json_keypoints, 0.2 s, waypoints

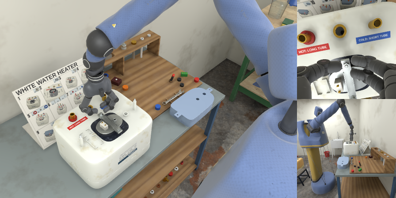R 681 91 245, -1 -2 -100, -18 -98 2, 17, tips 0 -21 158, 15 18 160, -15 19 160. Base. Camera -12 527 1113, 50 -52 -70, -67 -74 7
{"arm": {"points": [682.0, 93.4, 365.0, 684.0, 108.9, 244.6, 677.3, 73.0, 245.5], "thumb": [0.0, -20.6, 158.4], "index": [15.2, 18.1, 159.6], "middle": [-15.2, 18.9, 160.2]}, "base": [0.0, 0.0, 0.000]}

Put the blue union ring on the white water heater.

{"arm": {"points": [681.6, 93.7, 384.1, 683.5, 109.2, 263.7, 676.8, 73.2, 264.5], "thumb": [0.0, -20.5, 158.4], "index": [15.2, 17.9, 159.2], "middle": [-15.2, 19.4, 160.0]}, "base": [0.1, -0.2, 0.000]}
